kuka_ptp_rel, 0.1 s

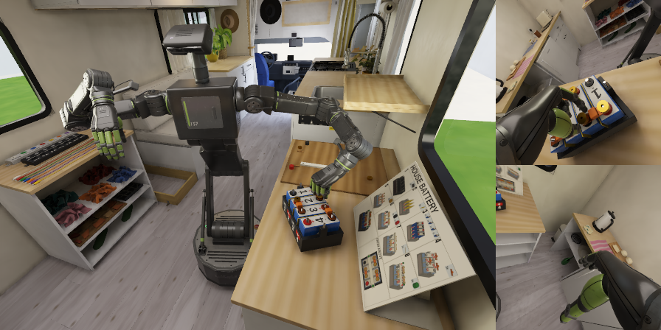R joints 86 63 -46 129 -92 95 -139, 381 -210 381, 0 -1 -100, 92 39 0, 96, tips 15 -12 123, 21 106 124, 4 106 125, -13 107 122, -28 104 102. L joints -19 80 15 88 117 -81 -87, 342 473 137, 1 0 -100, -22 97 0, 5, tips 0 -33 124, 30 -60 125, 6 -45 70, -10 -41 62, -22 -40 56. Torso joints 457. Base. Camera 1005 282 726, -82 -10 -56, -7 100 -7

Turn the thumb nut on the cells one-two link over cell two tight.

L: PTP_REL {A1 0.08, A2 0.06, A3 -0.14, A4 -0.02, A5 0.05, A6 0.05, A7 -0.01}
L: GRIP(15.7)
L: SET_thumb({thumb_x 5.5, thumb_y 1.3, thumb_z 0.0})
L: SET_index({index_x -5.0, index_y -1.4, index_z -0.3})
